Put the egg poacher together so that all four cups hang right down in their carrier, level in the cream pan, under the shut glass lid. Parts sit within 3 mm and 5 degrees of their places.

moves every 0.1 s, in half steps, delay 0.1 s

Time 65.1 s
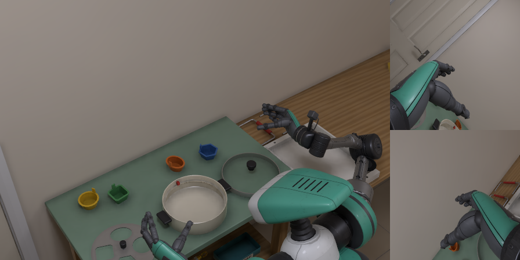C540 R548785607404509525525502597096t515488623i521606624m504606625r487607622l472604602e644827612 L473785494506488599596528497096t515512623i521394624m504394625r487393622l472396602e478882448

hold
R502494499 L502496499
R502484496e497492499 L502486496e504488499
R504472495501500502500e498480497 L504472495501500502500e510478501
R506460494e504468492 L506460494e516468499
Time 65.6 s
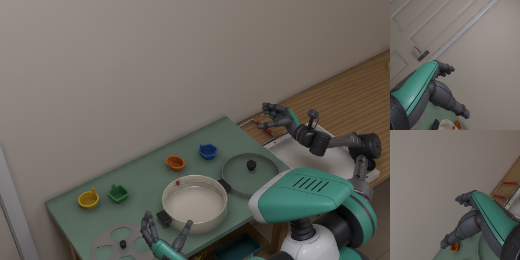C540 R548783607404509525525502597096t515488623i521606624m504606625r487607622l472604602e643827612 L473783494506488599596528497096t515512623i521394624m504394625r487393622l472396602e478881447

R506454494e508460490 L510448489501500502500e514456496
R502444496e505452489 L520424475505500504500e508434490
R502442499500500500500e504450488 L531408463509500506500e503422486
R502446499e508450487 L532412462510500508500e502424489
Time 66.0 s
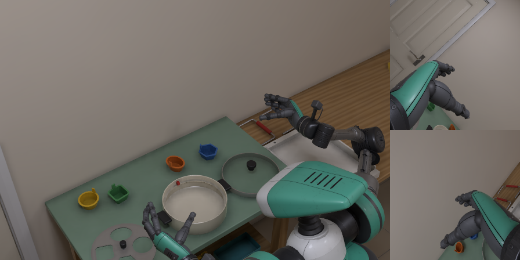C540 R549770606403508525525502597096t515488623i521606624m504606625r487607622l472604602e644816610 L477767489507484598595531498096t515512623i521394624m504394625r487393622l472396602e480866445

R502454499e510454486 L529424467507500507500e503434491
R498460501e511458488 L524434475506500506500e506444494
R498460501e508458487 L524434475506500506500e506442494
R500460500e510458489 L523436473506500506500e507446496
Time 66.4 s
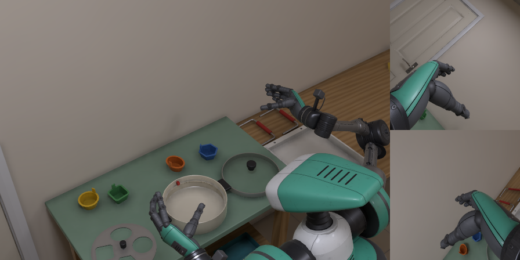C540 R549762606403508525525502597096t515488623i521606624m504606625r487607622l472604602e646808608 L482753483508480598594535500096t515512623i521394624m504394625r487393622l472396602e481856444

R502458499e508458487 L526434471506500506500e506442494
R500458500e510458489 L525438472506500506500e507444496
R498460501e510458489 L522442476505500504500e508448497
R499460503e510458489 L520440475505500504500e508446497
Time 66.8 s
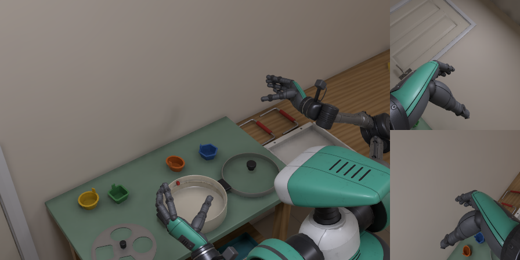C540 R549753605403508525525502597096t515488623i521606624m504606625r487607622l472604602e647800605 L488740477509476597592539501096t515512623i521394624m504394625r487393622l472396602e482844443

R501454502e507456488 L520434475505500504500e507440493
R500456500e507454488 L470472527494500494500e523476509
R500458500e507456488 L412534596480500480500e549524528
R496462505e505460489 L398564622475500476500e563540530
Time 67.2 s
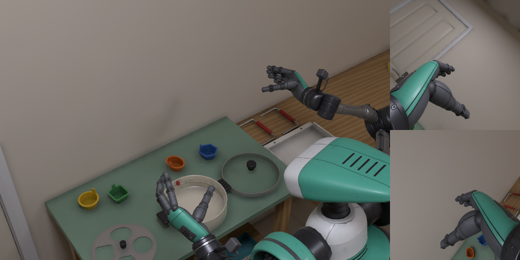C540 R550743605404508525525501597096t515488623i521606624m504606625r487607622l472604602e649788602 L482733482508480598594535500096t515512623i521394624m504394625r487393622l472396602e487836444

R494460506e503460491 L439536583483500485500e550510515
R498460501e503460491 L479494533491498494500e530480502
R502460496e502462492 L496468505e519464497
R502460499e503462491 L500462500e517460496
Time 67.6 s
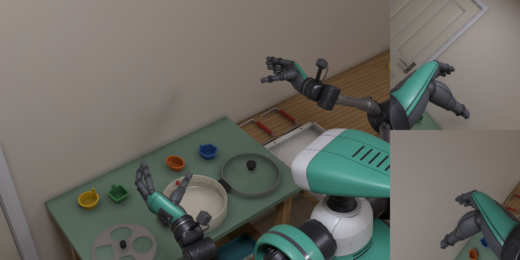C540 R549735606404508525525501597096t515488623i521606624m504606625r487607622l472604602e650780600 L474735493506487599596528498096t515512623i521394624m504394625r487393622l472396602e495835446

R498468504497500499500e504464492 L498468504e521466498
R496480505e504472492 L496478505e522474500
R498488504 L497488502499500498500e513484498
R499496503 L498496501
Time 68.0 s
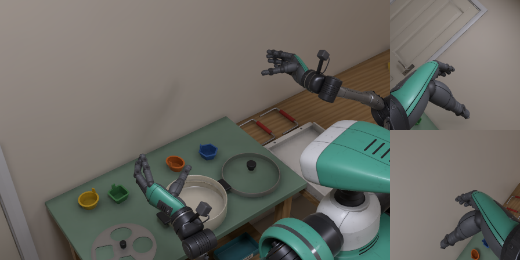C540 R548730607404509525525502597096t515488623i521606624m504606625r487607622l472604602e651774599 L473730494506487599596528498096t515512623i521394624m504394625r487393622l472396602e499829446

hold
hold
L500498500
hold
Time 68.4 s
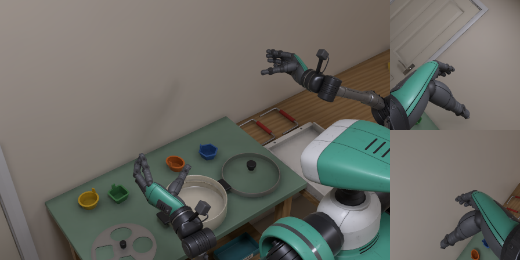C540 R548731607404509525525503597096t515488623i521606624m504606625r487607622l472604602e651774599 L473731494506488599596527497096t515512623i521394624m504394625r487393622l472396602e499829446

hold
Li498500500m500512501r500507501l500501501
Li496500500m500543488r500533498l501518507
Li495500500m501558464r501561474l505549500
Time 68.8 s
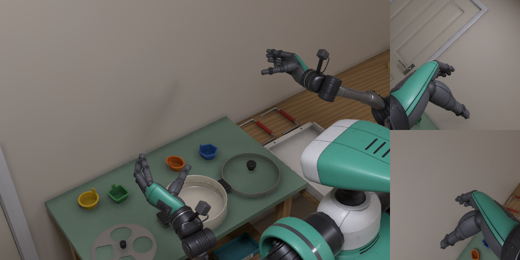C540 R548731607404509525525502597096t515488623i521606624m504606625r487607622l472604602e651774599 L473731494506488599596527497096t515512623i520394624m504403626r488399622l472397603e499829446

Lm502542455r502553453l507562474
Li498500500m502518467r499527453l505541454
Lm501504487r501506475
Lm500502493l500499483
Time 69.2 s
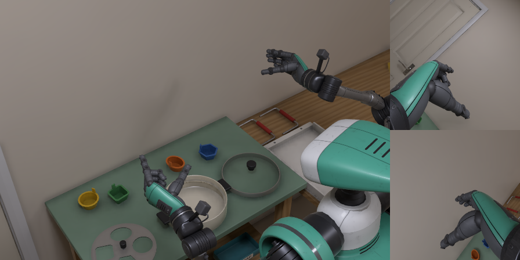C540 R548730607404509525525502597096t515488623i521606624m504606625r487607622l472604602e651774599 L473731494506488599596527497072t515512623i516395624m506456580r489459573l479462571e499829446

Lm500500495r501500498l501500496
Rm500499500 Lr501500498l501500498
Ri498500500m500488501r500494501l500499500 Lr500500498l500500498
Ri496500500m500457488r500467498l502482507 Lr500500498l500499497
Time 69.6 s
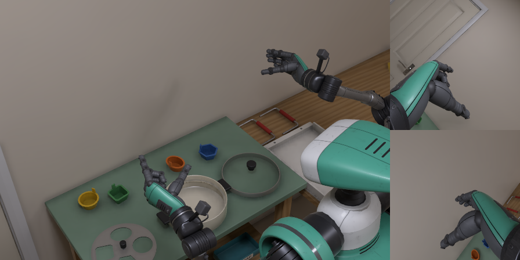C540 R548730607404509525525502597096t515488623i521606624m504603626r487605622l472604602e651774599 L473730494506488599596527497072t515512623i515394624m506456574r490460569l479461562e499829446

Ri495500500m502443464r502439474l505451500 Lr500500498l500500498
Rm502458455r502447453l507438474 Lr500500498
Ri498500500m502482467r504472453l505458452
Rl503486463
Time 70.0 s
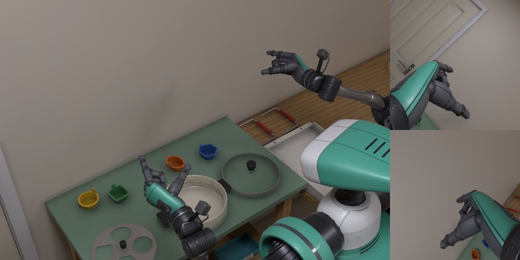C540 R548730607404509525525502597072t515488623i516604624m506546585r490542585l478542590e651774599 L473730494506488599596527497072t515512623i515394624m506456574r490460567l479461560e499829446

Rm500498493r500499492l500502483
Rm500500496r500500498l500501496
Rr500500498l500501497 B502502499
Rr500501496l501500498 B508507496
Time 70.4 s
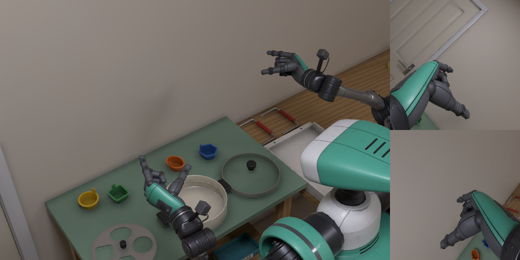C540 R548730607404509525525502597072t515488623i515606624m506543575r490540570l478539562e651774599 L473730494506488599596527497072t515512623i515394624m506456574r490460566l479461560e499829446

R497500499 B517516491
B527524487
B534530483
B538533481
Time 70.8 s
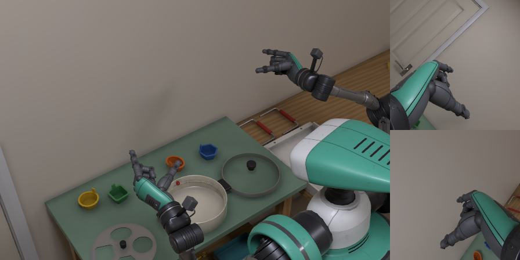C540 R540730610404508528529502596072t515488623i515606624m506544575r490540566l479539560e642774599 L461730499509488599596527494072t515512623i515394624m506456574r490460566l479461560e485829451

B538534481
B535531483
B529526485
B522519489
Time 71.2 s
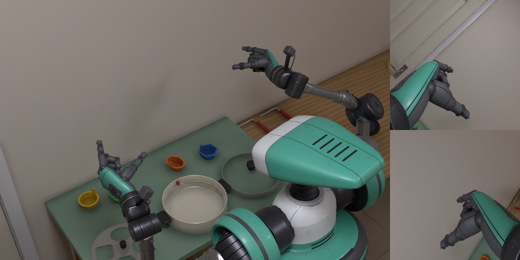C540 R526731616406509533533502594072t515488623i515606624m506544575r490540566l479539560e628774599 L441731509515488598596527489072t515512623i515394624m506456574r490460566l479461560e464829459

B512511493
hold
hold
hold
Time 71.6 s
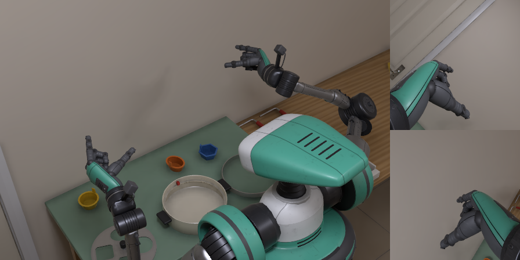C540 R524731617406509534535502594072t515488623i515606624m506544575r490540566l479539560e625774599 L438730512516488598595527488072t515512623i515394624m506456574r490460566l479461560e459829461

hold
hold
hold
hold
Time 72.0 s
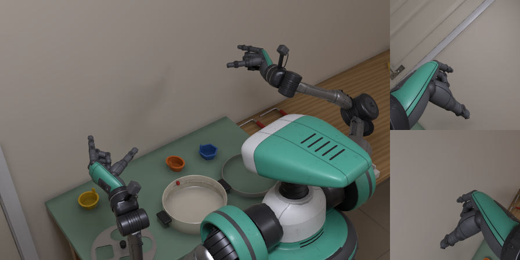C540 R524731617406509534535502594072t515488623i515606624m506544575r490540566l479539560e625774599 L438731512516488598596527488072t515512623i515394624m506456574r490460566l479461560e459829461

hold
hold
hold
L480502518499498498500t500497501i500502501
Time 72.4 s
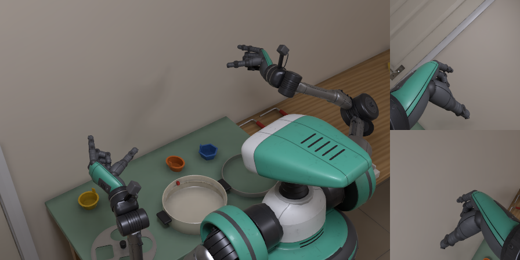C540 R524730617406509534535502594072t515488623i515606624m506544575r490540566l479539560e625774599 L438730512516488598595527488072t515512623i515394624m506456574r490460566l479461560e459829461

L464506536497496499500t500492502i500508502
L450522555492488498500t500489501i500512501
L442542562488480496500t500488500i500511500
L444562561484474494500t500490500i500507499
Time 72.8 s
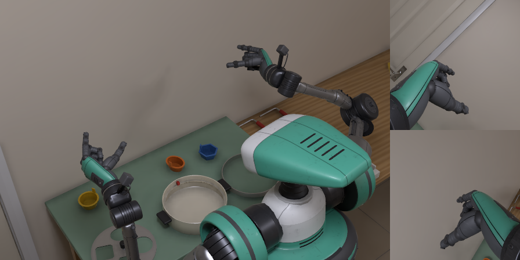C540 R524730617406509534535502594072t515488623i515606624m506544575r490540566l479539560e625774599 L430733520510491599596526492056t515502625i515406626m506456574r490460566l479461560e459829461

L452576555481470493500t500489500i500508500
L461584547480466492500t500488500i500512500
L470588539479466490500t500489500i500511500
L480588532479466490500t500490500i500510500
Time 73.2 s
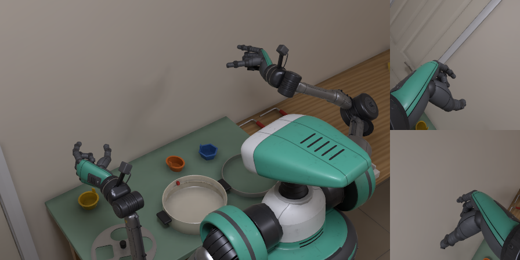C540 R524730617406509534535502594072t515488623i515606624m506544575r490540566l479539560e625774599 L419750531489504599597521510036t515488625i515419626m506456574r490460566l479461560e464833460

L485590529481466489500t500497500i500504500r500500499
L489590524482466488500t501484497i502516497m500500498r500500497l500500498
L493590519484466487500t500499500i500502500m500500501r500499500l501500500e529520500
L500590514484466487500t500495499i500506499m500500501e527518501
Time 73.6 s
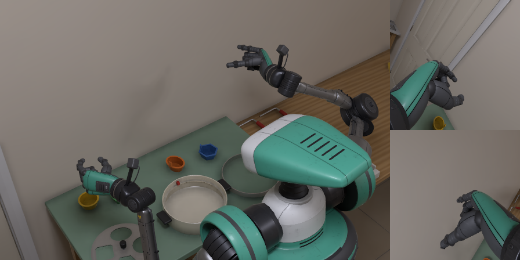C540 R524730617406509534535502594072t515488623i515606624m506544575r490540566l479539560e625774599 L416769536467519592594515531016t516476624i517432624m506456573r490460565l479461559e470838460

L505592511483466485500t499505501i498494501r500500501l500500501e528518506
L508592509485466484500e531518511
L512592504486464485500e532516512
L519592500487464484500i500499500e535518513
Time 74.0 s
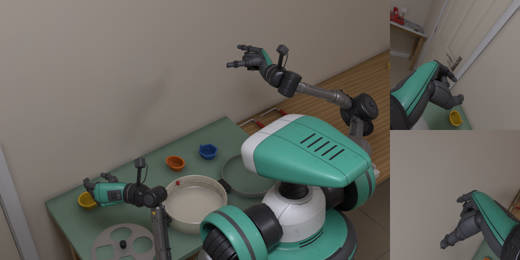C540 R524730617406509534535502594072t515488623i515606624m506544575r490540566l479539560e625774599 L416792538446535577584509554023t515479624i515427625m506456574r490460566l479461560e478843461

L524594496489466483500e537518512
L531594492489466483500e541518511
L536594486491466482500e544516509
L545592478491466482500e554518505
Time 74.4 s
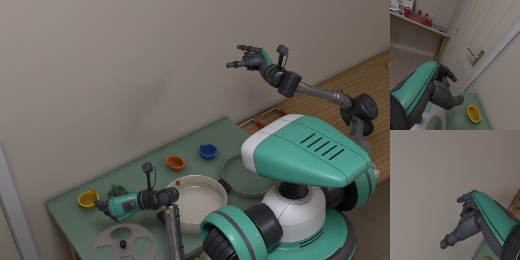C540 R524731617406509534535502594072t515488623i515606624m506544575r490540566l479539560e625774599 L421809536436545562571505570023t515480624i515427625m506456574r490460566l479461560e484846463

L554590469493468483500e567518499
L561580462496472486500
L564566458497478488500
L556544461497486492500
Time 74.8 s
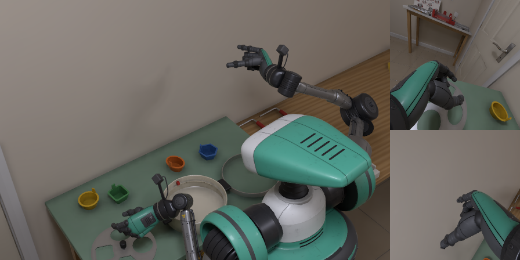C540 R524730617406509534535502594072t515488623i515606624m506544575r490540566l479539560e625774599 L434829528429556544553500585023t515480624i515427625m506456574r490460566l479461560e500850460

L542524470499492496500
L522510483
L507504493499500498500
hold
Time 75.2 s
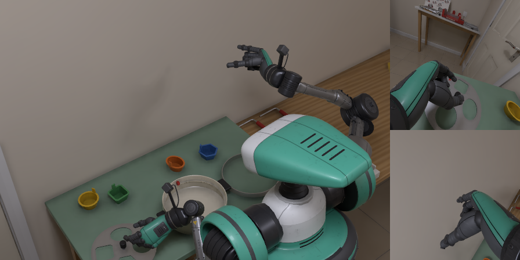C540 R524730617406509534535502594072t515488623i515606624m506544575r490540566l479539560e625774599 L440832524429557541550500587023t515480624i515427625m506456574r490460566l479461560e505850456

hold
L494514502
L488532503
L481554503e501496476
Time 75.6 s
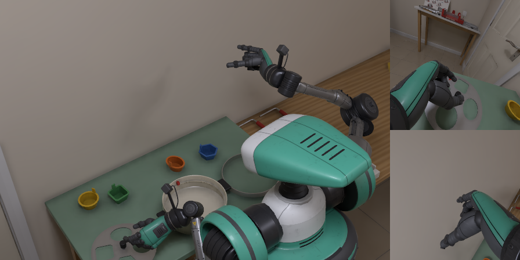C540 R524730617406509534535502594072t515488623i515606624m506544575r490540566l479539560e625774599 L439834524429557541550500586023t515480624i515427625m506456574r490460566l479461560e505850456

L475564502e500496474
L473560503e500498481
L477550505t500496500i500503500e499500491
L481534508t500494500i500505500
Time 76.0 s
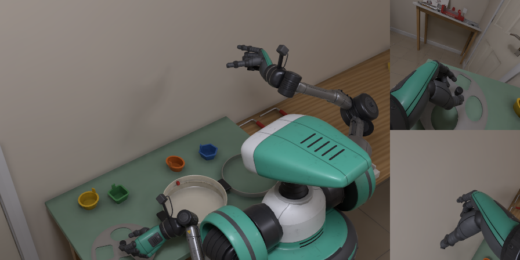C540 R524731617406509534535502594072t515488623i515606624m506544575r490540566l479539560e625774599 L434846524429557541550500586023t515480625i515427625m506456574r490460566l479461560e505849452

L486524507i500505500
L492512505t500495500i500505500
Lt500496500i500505500
Lt500496500i500505500
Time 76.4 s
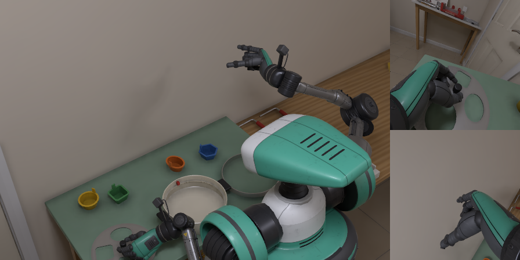C540 R524730617406509534535502594072t515488623i515606624m506544575r490540566l479539560e625774599 L431851526429557541550500586012t515472625i515434626m506456574r490460566l479461560e505849452

L500498500t500496500i500505500
Lt500500499i500505500
Lt500499500i500502500
Lt501491498i501508498m500500499r500500499l500500499
Lt502482495i503514495m500500497r500500497l501500497
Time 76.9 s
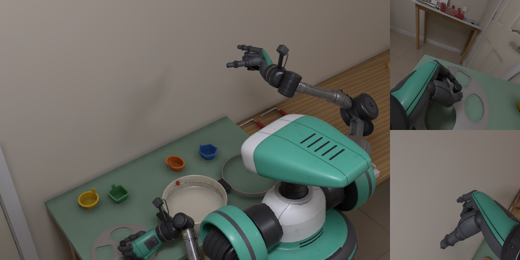C540 R524730617406509534535502594072t515488623i515606624m506544575r490540566l479539560e625774599 L431851526429557541550500586010t515472624i515438626m506456574r490460566l479461560e505849452

L501496502t502478493i503519493
L497480509500502500500t502480493i503519492m500500497r500500497l501499497
L493462519500504500500t502479493i503520492m500500497r500500497
L491444534500508500500m500500497r500500497l500500498
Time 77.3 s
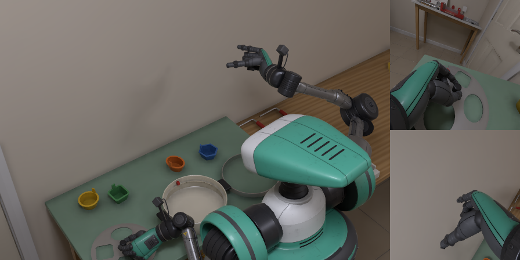C540 R524730617406509534535502594072t515488623i515606624m506544575r490540566l479539560e625774599 L431850527430558542551500586006t514469624i515439625m506456571r490460563l479461556e504849453

L495432547500514500500m500500497r500500497l500500498e468500542
L502428558501526502500
L510434563501534502500t503479493m500500497r500499497l500499498
L517446558500538500500
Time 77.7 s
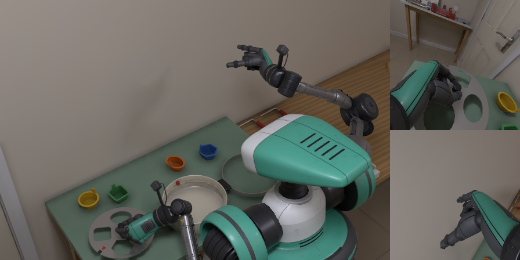C540 R524730617406509534535502594072t515488623i515606624m506544575r490540566l479539560e625774599 L431835538436557551562500578007t514469624i515439625m506456568r490460559l479460554e497849462

L521456553500538500500m500500497l500499498
L522468548500538500500t504479493m500500497r499499499
L524476544501540502500e478496493
L526480540501540502500e478496485
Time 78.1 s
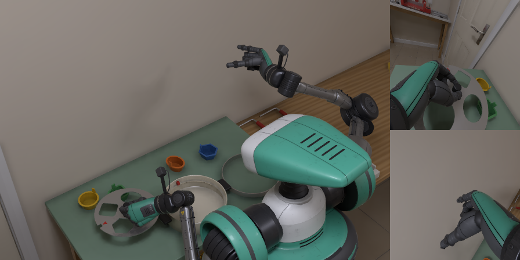C540 R524730617406509534535502594072t515488623i515606624m506544575r490540566l479539560e625774599 L435828548450558564579500562007t514469624i515439625m507456564r490459557l478459552e495849464

L528484539500540500500m500499499r500498499l500499499e481494486
L529486536500538500500e484494487
L529490534500538500500e485494484
L531494532500538500500e483494482
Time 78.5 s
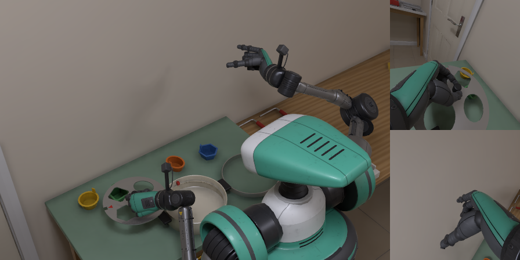C540 R524730617406509534535502594072t515488623i515606624m506544575r490540566l479539560e625774599 L441824557469557576593501537007t515469624i515439625m507455563r490457556l478458551e491847462

L532494531502540499500e482492483
L533496529502540499500e481492482
L532496527500538500500e479492483
L534498526500538500500e477488484
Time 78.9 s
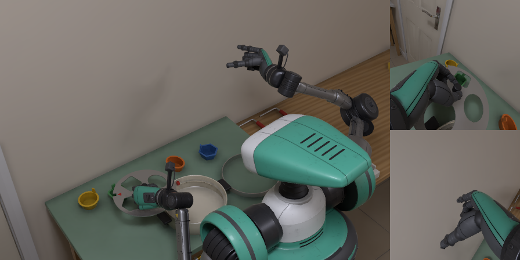C540 R524731617406509534535502594072t515488623i515606624m506544575r490540566l479539560e625774599 L449823565494557582600500507007t515469624i515439625m507455562r490457556l478458551e486846458

L535500525500538500500e475488483
L536504522500538500500
L536504519500540500500
L538504518500540500500
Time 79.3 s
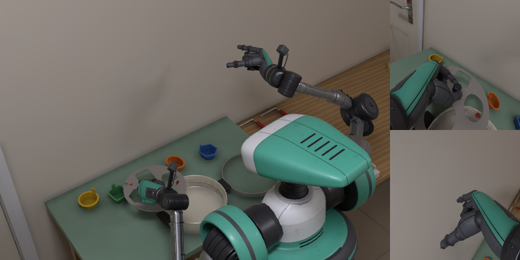C540 R524731617406509534535502594072t515488623i515606624m506544575r490540566l479539560e625774599 L456824570513557581599501483007t515469624i515439625m507455562r490457556l478458551e482844455

L540504517500538500500
L541506516500538500500
L542508513500540500500
L544510509499540498500
